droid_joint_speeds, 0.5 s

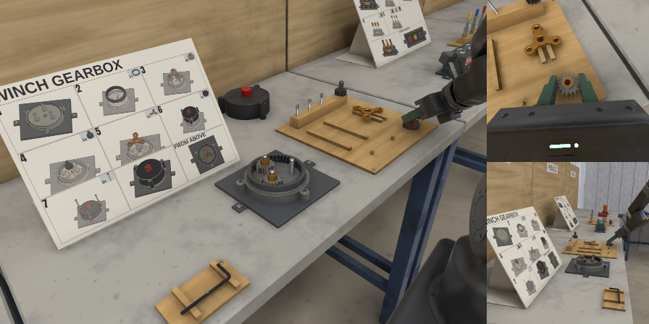R joints 67 36 100 80 31 69, 350 -422 32, 68 -29 -68, -40 -92 0, 35. Torso joints 470. Camera 85 465 464, 59 -59 -55, -73 -68 -6

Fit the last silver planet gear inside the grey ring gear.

[0.00, 0.00, 0.00, 0.00, 0.00, 0.01, 1.00, 0.000]
